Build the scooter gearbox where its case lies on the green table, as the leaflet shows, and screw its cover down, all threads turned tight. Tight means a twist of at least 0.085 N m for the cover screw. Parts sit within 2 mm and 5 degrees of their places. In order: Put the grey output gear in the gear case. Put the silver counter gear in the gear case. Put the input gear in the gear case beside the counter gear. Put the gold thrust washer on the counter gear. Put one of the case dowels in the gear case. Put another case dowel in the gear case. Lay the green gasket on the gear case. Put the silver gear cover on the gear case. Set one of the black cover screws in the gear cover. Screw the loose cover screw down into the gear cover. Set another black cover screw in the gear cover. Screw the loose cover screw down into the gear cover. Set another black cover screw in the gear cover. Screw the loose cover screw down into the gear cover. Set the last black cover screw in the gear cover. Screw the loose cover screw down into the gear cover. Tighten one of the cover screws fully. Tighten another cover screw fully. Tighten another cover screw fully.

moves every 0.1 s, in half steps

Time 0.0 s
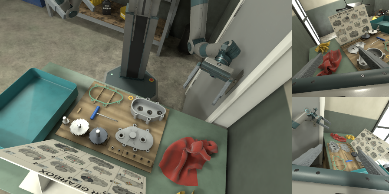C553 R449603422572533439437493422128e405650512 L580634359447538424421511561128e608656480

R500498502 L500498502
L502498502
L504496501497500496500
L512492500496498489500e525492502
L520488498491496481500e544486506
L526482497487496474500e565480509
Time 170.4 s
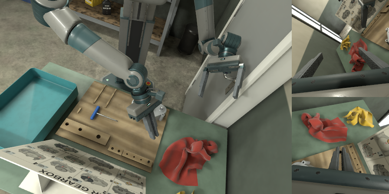C553 R538659319541581459430500428008e439578384 L593623351473536411442568545128e623650477

R563498643502480500500e498508502
R563500643502480500500e507516503
R559502636502480500500e513516502
R553508623502482500500e517522503
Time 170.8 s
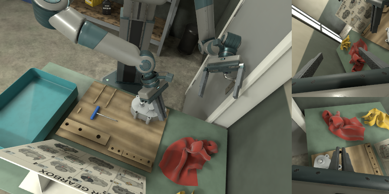C553 R550660344546582465439500421008e439579385 L593623350473536411442568545128e623650477

R539518594500486498500e517524503
R524534563
R512538534
R505532515
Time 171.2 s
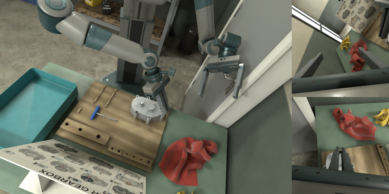C553 R554664353548581467443500418008e441584385 L593623351473536411442568545128e623650477

R501520504
hold
hold
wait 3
R498500502
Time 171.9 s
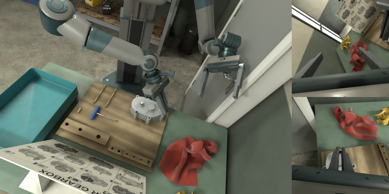C553 R554667354548581467443500418008e441586386 L593623350473536411442568545128e623650477

R498504502
R498506502
R498508502
R498510502
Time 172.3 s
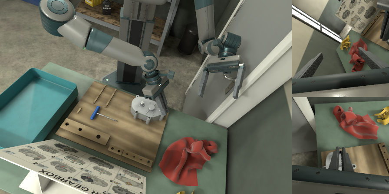C553 R554668354548581467443500418008e441587386 L593623350473536411442568545128e623650477

R498510502
R498512502
R498510500
R496512501
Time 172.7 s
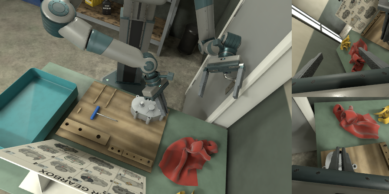C553 R554670354548581467443500418008e442588387 L593623350473536411442568545128e623650477

R496510503
R498510502
R498508502
hold
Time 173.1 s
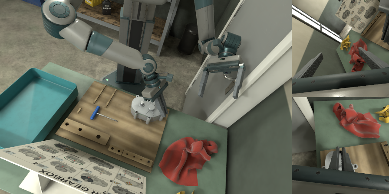C553 R554672354548581467443500418008e442590387 L593623350473536411442568545128e623650477

hold
R498498502
hold
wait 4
R498498502500500500510
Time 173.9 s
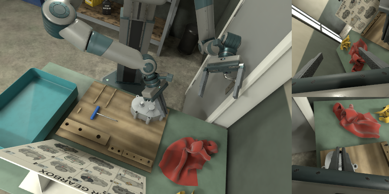C553 R554672354548581467443500418008e442590387 L593623350473536411442568545128e623650477

R498498502500500500508
hold
hold
R496498501506494509500e515484493
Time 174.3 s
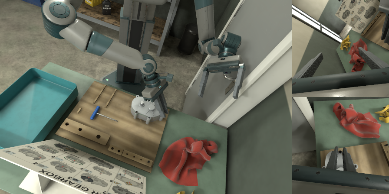C553 R554672354548581467443500418016e442590387 L593623350473536411442568545128e623650477

R496498501516484523500e541474489
R494496501527474538500e567468486
R495494505534466545500
R496494509538458550500e616464489
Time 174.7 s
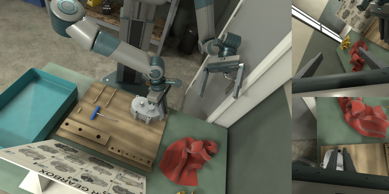C553 R553672354534593485454502411016e450586385 L593623350474536411442568545128e623650477

R496494509536448552500e640468497
R496496509534438555500e663480513
R496494511527424550500
R496494511519402535500
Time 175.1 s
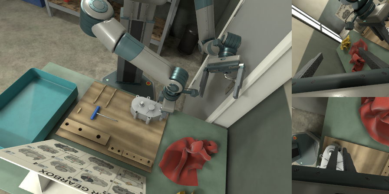C553 R553672354507599509486510402016e472581386 L593623350474536411442568545128e623650477

R496496509511382518500
R495498505506366501500
R494498503504356489500
R496498503503354483500
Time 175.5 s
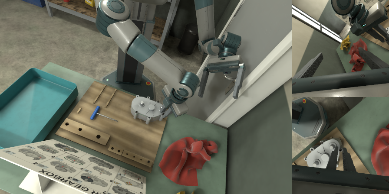C553 R553672355496599514554514417016e485581389 L593623351473536411442568545128e623650477

R496498503502352479500
R498498502504352479500
R498498500504352479500
R498498502505352481500
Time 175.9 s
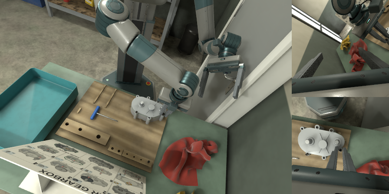C553 R553672355497599513598506483016e485582389 L593623350473536411442568545128e623650477

R498498502504354479500
R498498502504352479500
R498498502505366481500
R498498502502404487500
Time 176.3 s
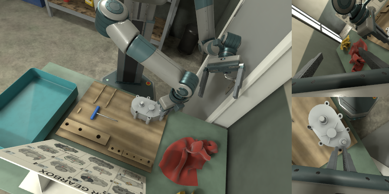C553 R553672355497599513586496550016e484582389 L593623351473536411442568545128e623650477

hold
hold
hold
hold
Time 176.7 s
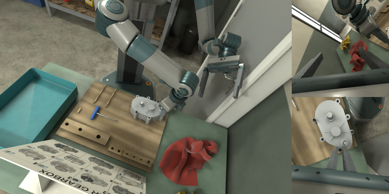C553 R553672355497599513573493568016e484582389 L593623351473536411442568545128e623650477

R496496503499546506484
R496496503498592513500
R496496503497632517500
R496496503495646519500
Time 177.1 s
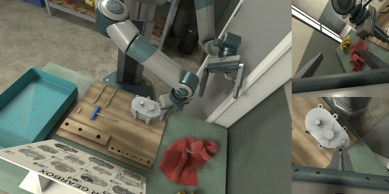C553 R553672355497599513596499528008e484582389 L593623350473536411442568545128e623650477

R496496503495650519500
R496498503496650521500
R496498503496650521500
R497498505496652521500
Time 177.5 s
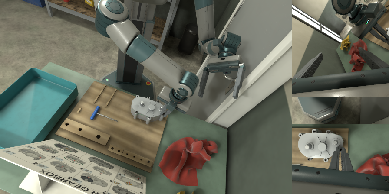C553 R553672355497599514590509457008e484582389 L593623351473536411442568545128e623650477

R497498505496652521500
R496498503496652521500
R496498503496652521500
R496498503496650521500
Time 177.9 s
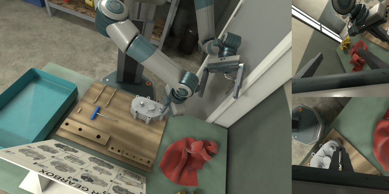C553 R552672355497599514518514403008e484582389 L593623350473536411442568545128e623650477

R496498503496650521500
R496498503496650521500
R496498503496652521500
R496498503494652521500
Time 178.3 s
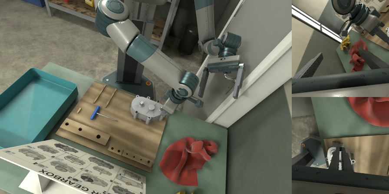C553 R552672355497599514448510415008e484581389 L593623351473536411442568545128e623650477

R496498503494652521500
R496498503494652521500
R496498503496652521500
R496498503496650521500
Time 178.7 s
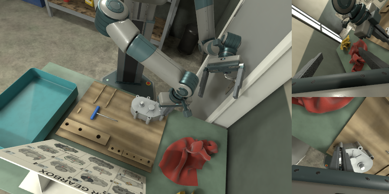C553 R553672355497599514400498493008e484581388 L593623351473536411442568545128e623650477

R496498501496650521500e513494502
R496498501494650523500
R496498501494652523500
R496498501494652523500
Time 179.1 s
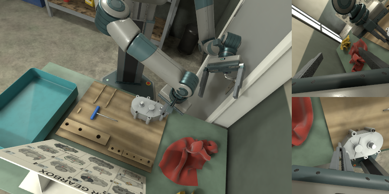C553 R553672355497599514428489568008e485580388 L593623351473536411442568545128e623650477

R496498501496652521500
R496498503496650521500
R494498503496650521500
R494498503497618519500
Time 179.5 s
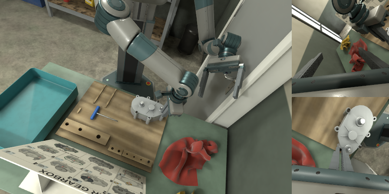C553 R553672355498599513503487599008e485579388 L593623350473536411442568545128e623650477

R494498503498574513500
hold
hold
hold
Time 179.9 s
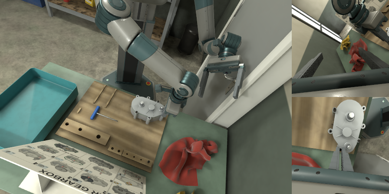C553 R553672355497599513525488596008e485579388 L593623350473536411442568545128e623650477

hold
R496498503500500500500
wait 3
R496498503501458496510
R494498503502418489507
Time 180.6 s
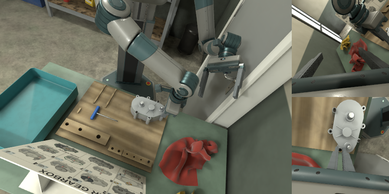C553 R553672355497599513523488597018e485579388 L593623350473536411442568545128e623650477

R496498503505380483500
R496498503505364481500
R498498502505354481500
R498498502504352479500
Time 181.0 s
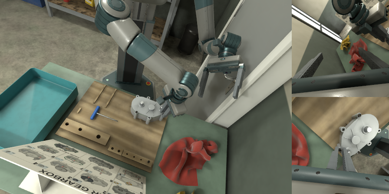C553 R552672355497599514455486588015e485580388 L593623350473536411442568545128e623650477

R498498502504350479500
R498498502504350479500
R496498503504350479500
R498498502504350479500
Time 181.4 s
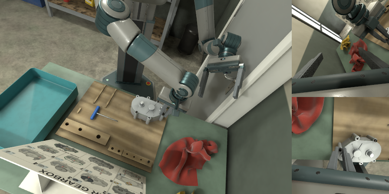C553 R552672355497599514404493526015e485580389 L593623350473536411442568545128e623650477

R498498502504350479500
R498498502504350479500
R498498502504350479500
R496498503504350479500
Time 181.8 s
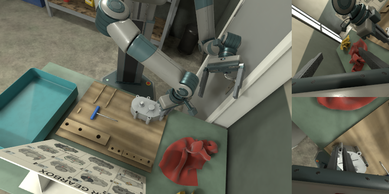C553 R552672355497599513415504447015e485581389 L593623350473536411442568545128e623650477

R496496503504350479500
R496496503504350479500
R498498502505350481500
R498498502505350481500
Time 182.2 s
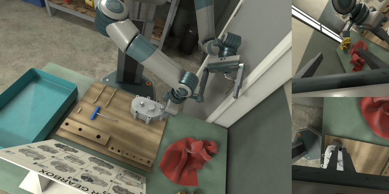C553 R552672355497599513482513402015e484581388 L593623350473536411442568545128e623650477

R499498504505350481500
R498498502506350479500
R498498502506350479500
R498498502506350479500
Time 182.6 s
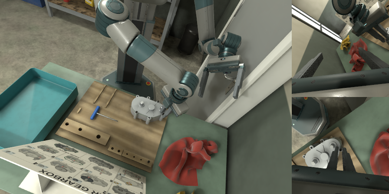C553 R552672355497599514561513421015e484582389 L593623351473536411442568545128e623650477

R498496502504350479500
R496496503504350479500
R496496503504350479500
R496498503503374483500
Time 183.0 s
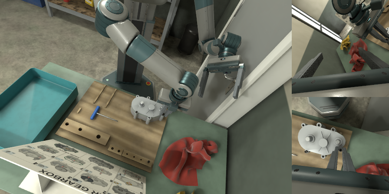C553 R552672355497599514600504492015e484582389 L593623350473536411442568545128e623650477

R498498502502418489500
hold
hold
hold
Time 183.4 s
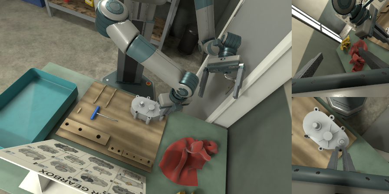C553 R552672355497599514596500527014e484582389 L593623350473536411442568545128e623650477

hold
R496498503499546506485
R496498503496592513500
R496498503495630517500
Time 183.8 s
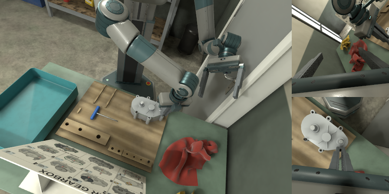C553 R553672355497599514600502510008e484582389 L593623350473536411442568545128e623650477

R496498503495644519500
R496498503496648521500
R496498503496650521500
R496498503496650521500
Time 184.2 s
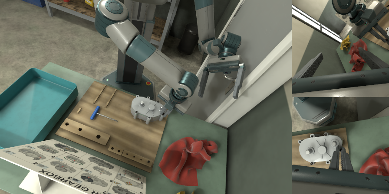C553 R553672355497599514576511436008e484582389 L593623351473536411442568545128e623650477

R496498503496650521500
R496498503496650521500
R496498503496652521500
R496498503496652523500
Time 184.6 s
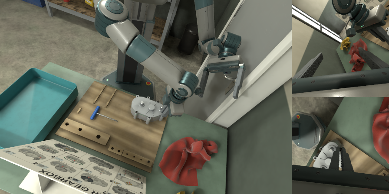C553 R553672355497599514513514402008e484582389 L593623350473536411442568545128e623650477

R496498503496650521500
R496498503496650521500
R496498503496650521500
R496498503496650521500
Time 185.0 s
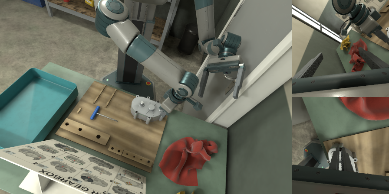C553 R553672355497599514428507431008e484582389 L593623350473536411442568545128e623650477

R496498503496650521500
R496498503494650521500
R497500505494650521500e510492500
R497498505496650521500
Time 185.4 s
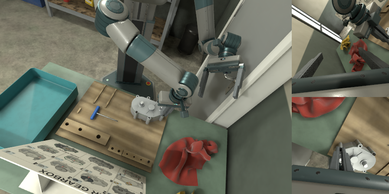C553 R553672355497599513400496507008e484581388 L593623350473536411442568545128e623650477

R497498505496650521500
R497498505496650523500
R497498505496650523500
R496498503498650523500
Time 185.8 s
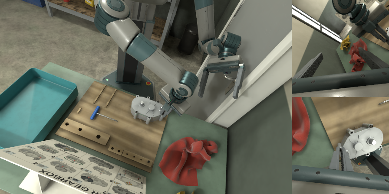C553 R552672355497599513430489571008e485580388 L593623350473536411442568545128e623650477

R496498503496650521500
R496498503496648521500
R496498503497614515500
R496498503497568509500
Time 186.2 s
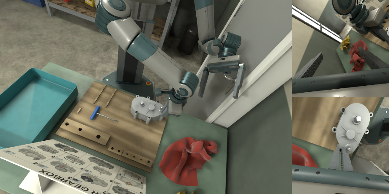C553 R552672355497599513505487599008e485579388 L593623351473536411442568545128e623650477

R496498503501530504500
hold
hold
R496498503500500500500
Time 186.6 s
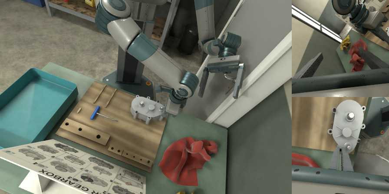C553 R552672355497599514526488596008e485579388 L593623351473536411442568545128e623650477

hold
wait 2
R496498503501454494510
R496498503504408487507
R499498504505370483500
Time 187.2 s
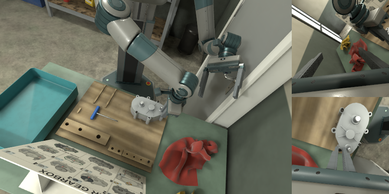C553 R552672355497599514498486599015e485579388 L593623350473536411442568545128e623650477

R498498502505356481500
R500498502504352479500
R498498502504350479500
R498498502504350479500
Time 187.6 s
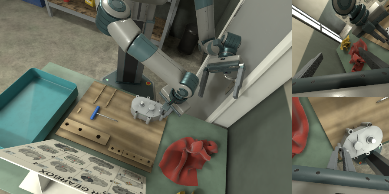C553 R552672355496599514426488566015e485580389 L593623350473536411442568545128e623650477

R496498503504350479500
R496498503504350479500
R496498503504350479500
R498498502504350479500
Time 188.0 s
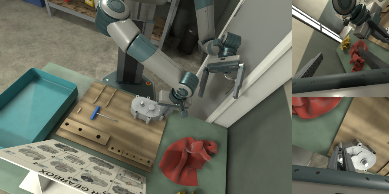C553 R552673355496599513400498490015e485581389 L593623350473536411442568545128e623650477

R498498502504350479500
R498498502506350479500
R498498502506350479500
R498498502506350479500
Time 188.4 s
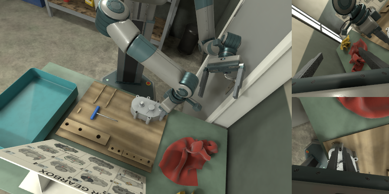C553 R552673355497599514440509421015e485581389 L593623350473536411442568545128e623650477

R498498502504350479500
R498496502504350479500
R496496503504350479500
R496496503504350479500
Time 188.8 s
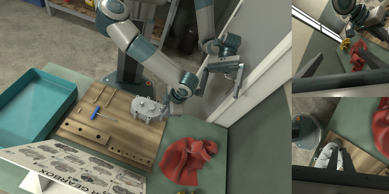C553 R552672355497599514518514403015e484582389 L593623350473536411442568545128e623650477

R496498503504350479500
R498498502504350479500
R498498502504350479500
R498498502505350481500
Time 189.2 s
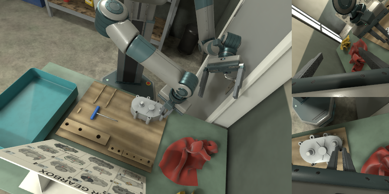C553 R552672355497599513579511440015e484582389 L593623350473536411442568545128e623650477

R498498502505350481500
R498498502505354481500
R498498502503388485500
R498498502502432489500
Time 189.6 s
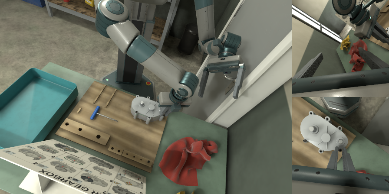C553 R552673355497599514598501519015e484582389 L593623350473536411442568545128e623650477

hold
hold
hold
hold
